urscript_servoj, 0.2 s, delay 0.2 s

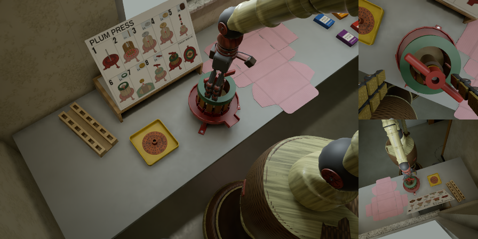R joints 41 -1 33 108 1 40 -28, 369 -294 1019, 0 1 -100, -23 -97 -1, 118. Torso joints 266. Base. Camera 399 301 1831, 8 -46 -88, -98 -21 2
servoj([0.7222, -0.0173, 0.5762, 1.8869, 0.0123, 0.6994, -0.4949])
rq_move(27)
set_torso([0.266])
set_base([0.000, 0.000, 0.0000])

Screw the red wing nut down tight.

servoj([0.7366, 0.0081, 0.5655, 1.8514, -0.0012, 0.7184, -0.8810])
rq_move(112)
set_base([0.000, 0.000, -0.0002])
